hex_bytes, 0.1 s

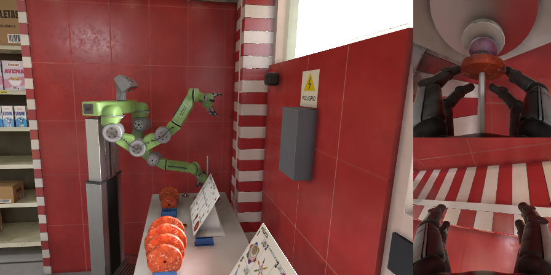R 73 92 1834, 60 26 76, 16 -97 20, 126, tips 18 -74 147, 18 74 147, -18 74 147, -18 -74 147. L 21 747 2032, 43 74 52, -78 0 63, 74, tips 19 46 146, 18 -44 147, -18 -22 144, -18 21 144. Base. Camera 864, 0 17 98, 100 -1 0

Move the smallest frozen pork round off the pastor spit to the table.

8008008008008008000008008008008008008008008008008008008007F97FD7F8800800800887800800800800800800800800800800800800800800800
